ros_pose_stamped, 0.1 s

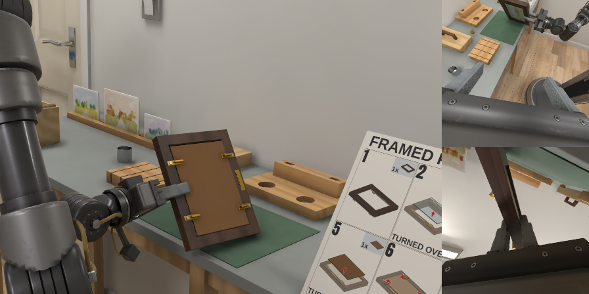R 406 -391 107, 92 -40 0, 33 76 -56, 20. L 506 124 303, -7 -81 -58, -98 15 -9, 110. Camera -574 -896 525, 88 38 -29, 41 -91 4
right_pose: {position: {x: 0.4059, y: -0.3905, z: 0.1068}, orientation: {x: -0.067, y: 0.704, z: -0.341, w: 0.619}}
right_gripper: {position: 0.0197}
left_pose: {position: {x: 0.5057, y: 0.1243, z: 0.3030}, orientation: {x: 0.562, y: -0.690, z: 0.326, w: 0.319}}
left_gripper: {position: 0.1100}

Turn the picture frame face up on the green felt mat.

right_pose: {position: {x: 0.4221, y: -0.3931, z: 0.1174}, orientation: {x: 0.058, y: 0.706, z: -0.217, w: 0.672}}
right_gripper: {position: 0.0000}
left_pose: {position: {x: 0.5059, y: 0.1246, z: 0.3028}, orientation: {x: 0.562, y: -0.690, z: 0.326, w: 0.319}}
